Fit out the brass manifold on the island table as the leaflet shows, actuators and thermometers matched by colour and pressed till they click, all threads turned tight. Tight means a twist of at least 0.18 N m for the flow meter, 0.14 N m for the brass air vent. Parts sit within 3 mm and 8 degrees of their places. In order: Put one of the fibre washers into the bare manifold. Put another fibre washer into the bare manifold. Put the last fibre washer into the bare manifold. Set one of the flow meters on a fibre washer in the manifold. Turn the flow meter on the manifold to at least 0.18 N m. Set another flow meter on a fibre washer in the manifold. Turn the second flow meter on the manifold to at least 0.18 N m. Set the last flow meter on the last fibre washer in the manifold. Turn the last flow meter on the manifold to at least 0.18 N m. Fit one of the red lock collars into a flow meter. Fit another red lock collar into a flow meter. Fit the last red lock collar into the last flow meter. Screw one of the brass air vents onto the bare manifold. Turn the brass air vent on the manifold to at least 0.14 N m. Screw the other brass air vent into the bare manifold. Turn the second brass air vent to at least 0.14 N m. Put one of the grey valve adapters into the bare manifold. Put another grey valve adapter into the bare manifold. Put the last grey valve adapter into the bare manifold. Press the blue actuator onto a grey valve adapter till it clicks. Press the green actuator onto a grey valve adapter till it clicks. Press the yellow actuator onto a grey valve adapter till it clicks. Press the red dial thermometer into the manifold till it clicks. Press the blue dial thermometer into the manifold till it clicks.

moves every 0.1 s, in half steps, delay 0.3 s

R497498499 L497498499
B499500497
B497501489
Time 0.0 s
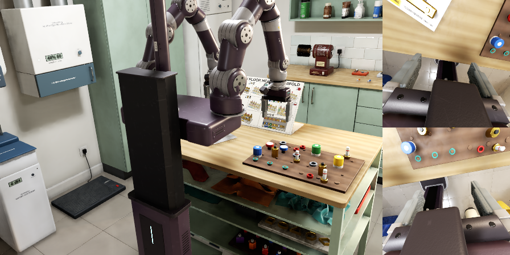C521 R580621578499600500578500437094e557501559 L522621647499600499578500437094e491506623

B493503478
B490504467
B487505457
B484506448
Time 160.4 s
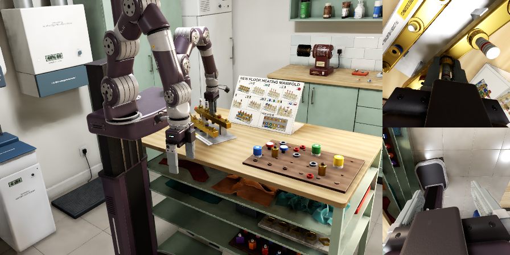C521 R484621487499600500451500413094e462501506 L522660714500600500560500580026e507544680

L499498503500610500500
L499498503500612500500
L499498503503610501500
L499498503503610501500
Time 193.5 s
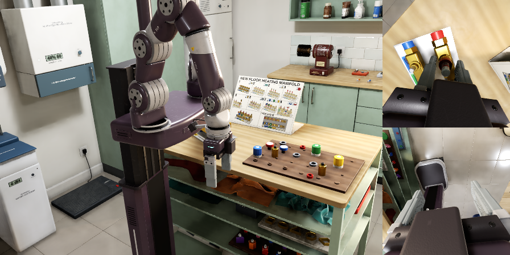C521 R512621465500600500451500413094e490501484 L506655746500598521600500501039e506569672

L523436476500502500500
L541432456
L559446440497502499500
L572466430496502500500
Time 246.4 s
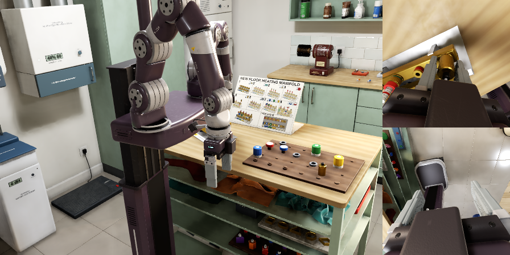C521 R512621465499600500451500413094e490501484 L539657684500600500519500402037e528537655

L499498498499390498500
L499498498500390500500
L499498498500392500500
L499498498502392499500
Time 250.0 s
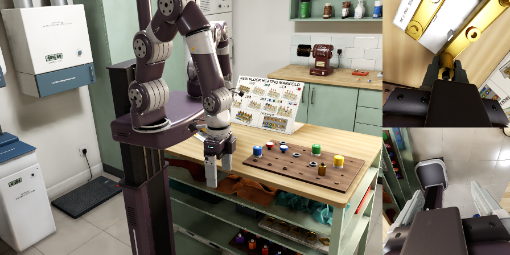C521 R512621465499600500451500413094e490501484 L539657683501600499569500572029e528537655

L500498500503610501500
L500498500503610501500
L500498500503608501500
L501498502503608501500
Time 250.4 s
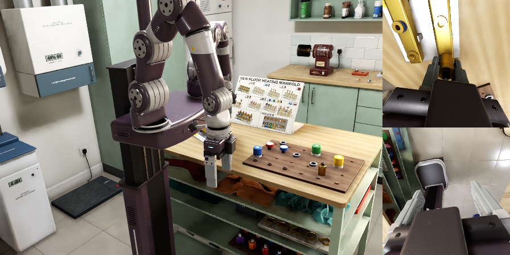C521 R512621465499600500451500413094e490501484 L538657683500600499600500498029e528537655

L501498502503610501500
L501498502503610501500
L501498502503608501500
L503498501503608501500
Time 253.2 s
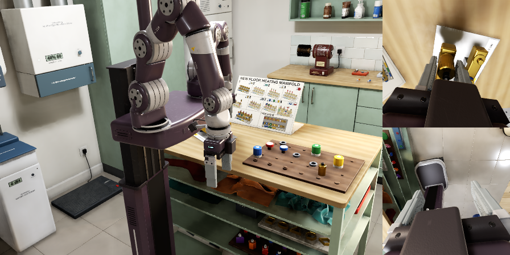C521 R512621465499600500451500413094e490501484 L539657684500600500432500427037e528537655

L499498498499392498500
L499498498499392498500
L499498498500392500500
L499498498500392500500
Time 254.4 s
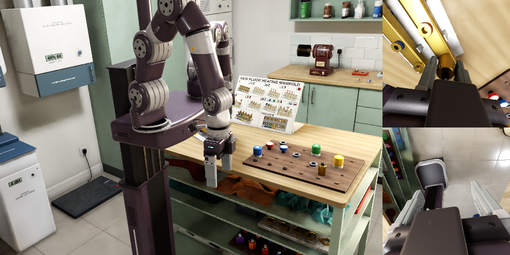C521 R512621465499600500451500413094e490501484 L539657684500600500599500512037e528537655

hold
hold
L499498498502502499463
hold
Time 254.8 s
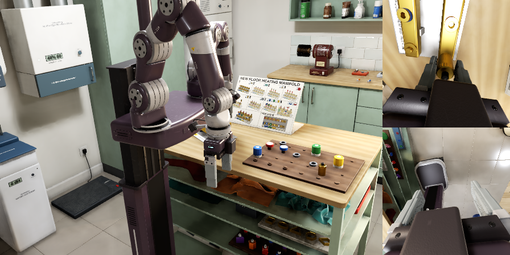C521 R512621465499600500451500413094e490501484 L539657684500600500590500544037e528537655

hold
L500498500500500500500
L500498500500514500500
L500498500500550500500
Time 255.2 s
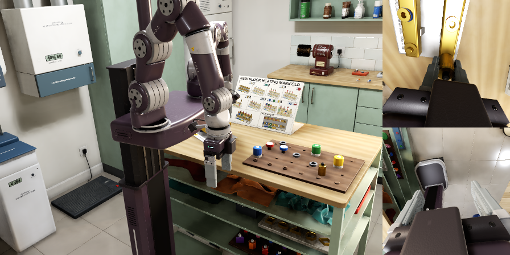C521 R512621465499600500451500413094e490501484 L539657684500600500590500543029e528537655

L500498500500580500500
L500498500500590500500
L500498500501592502500
L500498500501592502500
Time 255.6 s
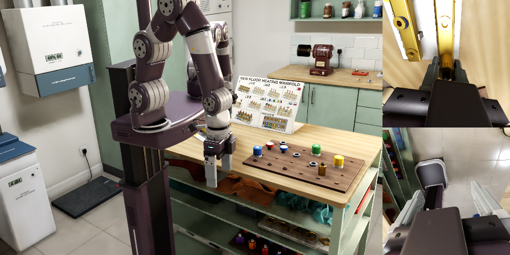C521 R512621465499600500451500413094e490501484 L538657684500600500600500503029e528537655

L500498500501592502500
L500498500501594502500
L500498500501588502500
L500498500501568502500
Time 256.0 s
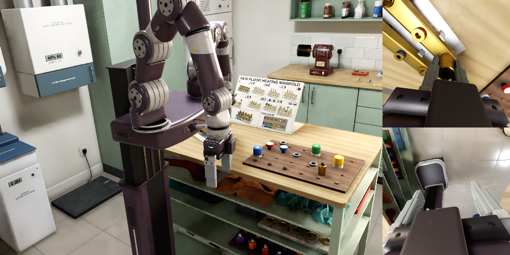C521 R512621465500600500451500413094e490501484 L538657684500600500584499446029e528537655

L500498500501554502500
L500498500503550501500
L500496500503544501500
L502496499503524501500
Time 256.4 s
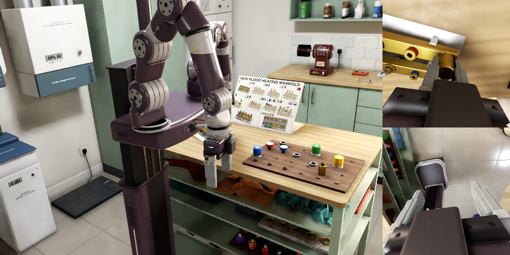C521 R512621465500600500451500413094e490501484 L538657684500600499541499409029e528537655

hold
L499498498501506502500
hold
hold
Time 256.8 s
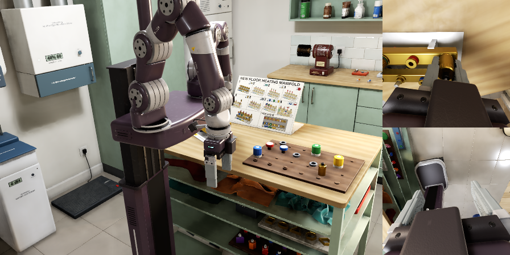C521 R512621465499600500451500413094e490501484 L539657684500600500529500404029e528537655

L499498498500504500513
hold
hold
hold
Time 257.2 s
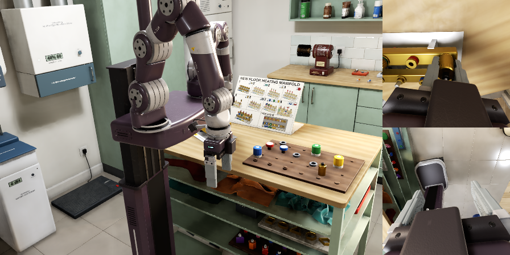C521 R512621465499600500451500413094e490501484 L539657684500600500528499404042e528537655

L499496498
hold
hold
hold
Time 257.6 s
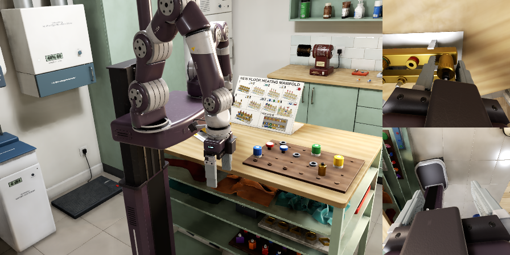C521 R512621465499600500451500413094e490501484 L539657684500600500527500404042e528537655

L499478498
L500454496500498500500
L508430486500494500500
L520422471500488500500
L537440446500480500500
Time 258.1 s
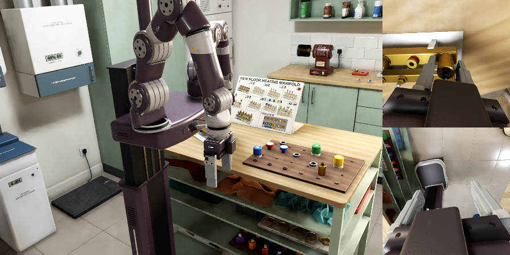C521 R512621465499600500451500413094e490501484 L539654684500600500527500404042e528533653

L552470425500476500503
L560494415497474499500
L562510414497470499500
L562516414499468498500
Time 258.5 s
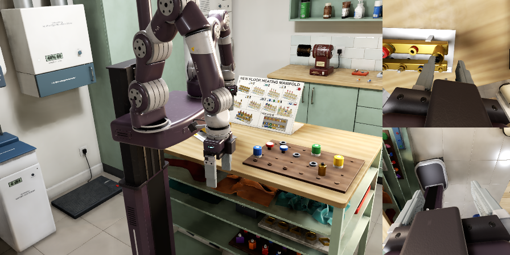C521 R512621465500600500451500413094e490501484 L546641673500600501539501408043e531522643

L562518414499468498500
L561518413499466498500
L559518414498464497500
L558518415498464497500
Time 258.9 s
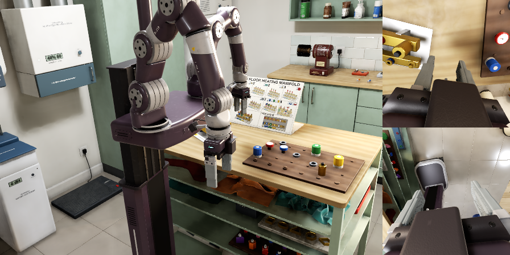C521 R512621465499600500451500413094e490501484 L558643658499600501557501418045e542522634

L557516417496464498500
L558516419496464498500
L556516420499464498500
L556516420499464498500
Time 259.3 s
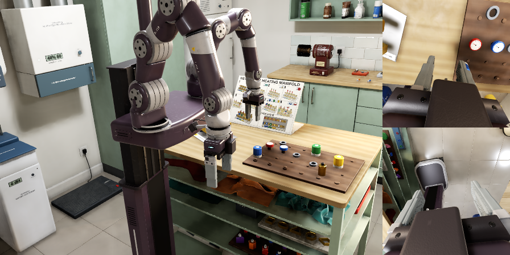C521 R512621465499600500451500413094e490501484 L572647638499600501579501438045e553524624

L555516419498466497500
L555516419498464497500
L556516420497464499500
L556518420497464499500
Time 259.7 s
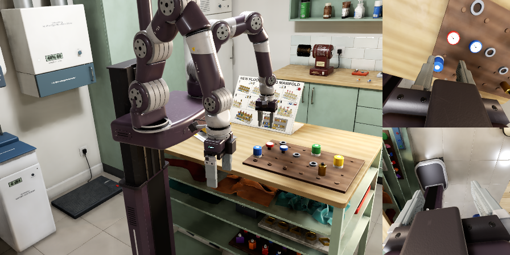C521 R512621465499600500451500413094e490501484 L585651621499600501592501461045e562528613

L555518419498464497500
L556516416498464497500
L559516414497466499500
L560518415497466499500
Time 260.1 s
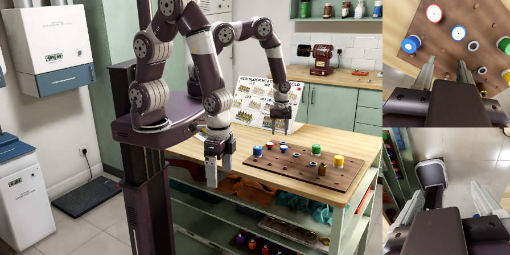C521 R512621465499600500451500413094e490501484 L596655607499600501599501484045e569534601

L560518415499466498500
L559518414498468497500
L558518415498472497500
L557522417499474498500
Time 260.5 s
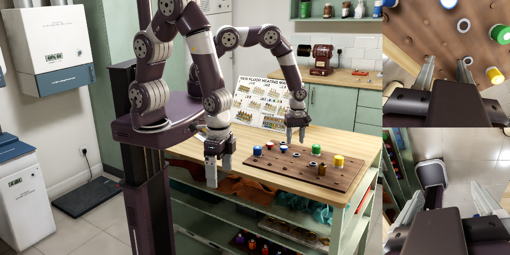C521 R512621465499600500451500413094e490501484 L609658589499600501600501509045e575542588

L555526421499476498500
L541528441499484498500
L526526463499490498500
L512516481
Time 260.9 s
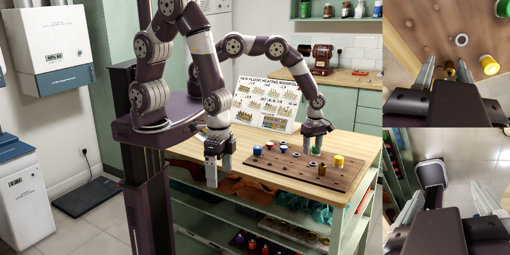C521 R512621465499600500451500413094e490501484 L622663571499600501595501530045e579553578

L501506494
hold
hold
hold
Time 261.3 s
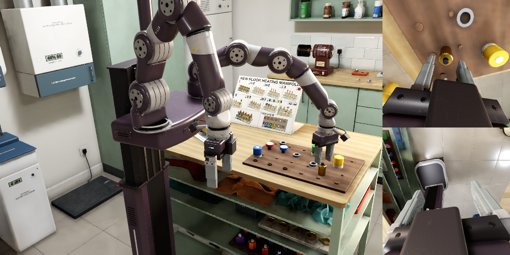C521 R512621465499600500451500413094e490501484 L627668564500600501593500536045e580560575

hold
hold
hold
hold
L498508501
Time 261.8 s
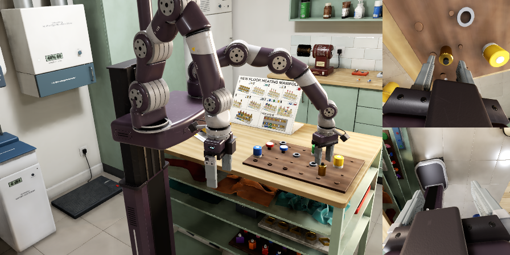C521 R512621465499600501451500413094e490501484 L627668564500600501593500536045e580560575

L498520501
L498530501
L498534501
L498530501
L498524501499500498500
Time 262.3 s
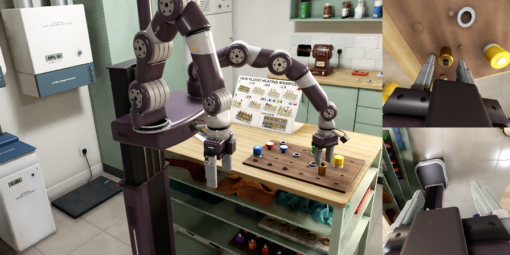C521 R512621465499600501451500413094e490501484 L627672564500600501593500536045e581564575

L498516501
L498510501
hold
hold
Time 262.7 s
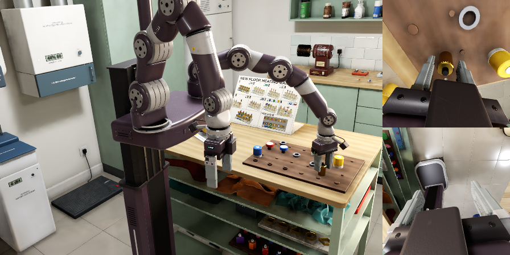C521 R512621465499600500451500413094e490501484 L627678564500600500593500536045e581569575

L497498499500500500460
L497498499500500500460
L498498501500500500471
hold
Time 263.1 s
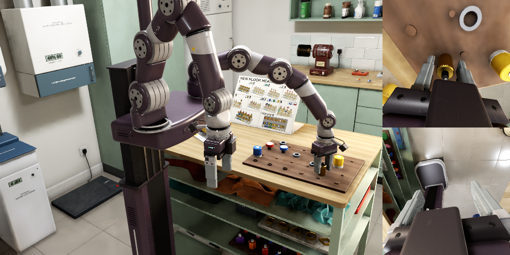C521 R512621465499600501451500413094e490501484 L627679564500600500593500536043e581570575

hold
hold
L497478502500498500500
L492456505500494500500
L476436522500486500500
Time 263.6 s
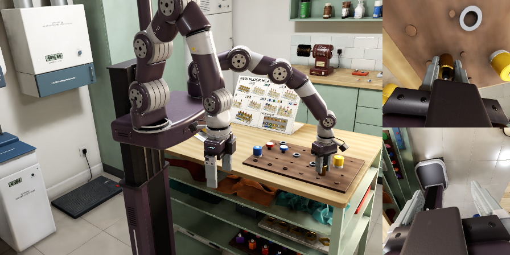C521 R512621465499600501451500413094e490501484 L627678564500600500593500536029e581570575

L456432544500478500500
L439444561500472500500
L428464570499468503500
L426480574499466503500
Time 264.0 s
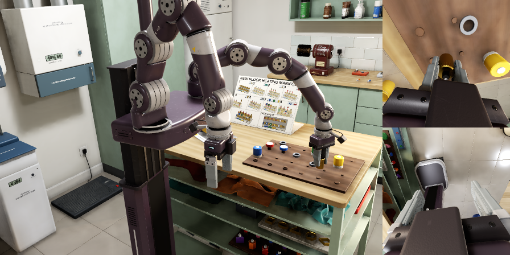C521 R512621465499600501451500413094e490501484 L623667569501600500589499545029e579555578

L429488575501466502500
L428492573501464502500
L430492569501464502500
L432492568501464502500
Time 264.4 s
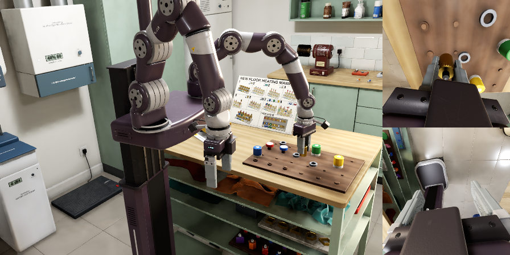C521 R512621465499600501451500413094e490501484 L606662586501600499574500568029e575543587

L433494567501464502500
L437494565501464502500
L437492562501464502500
L437492562500464500500
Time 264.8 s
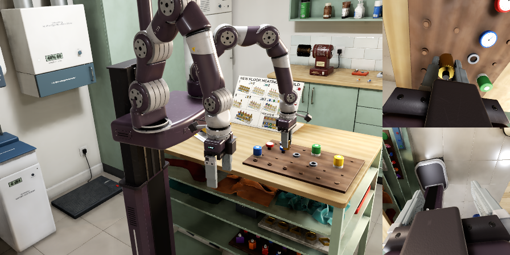C521 R512621465499600501451500413094e490501484 L593661599500600499556500583029e570538598

L437494562502464499500
L437494562503464501500
L436494561501464502500
Re502500499 L439492561500464500500e456494551
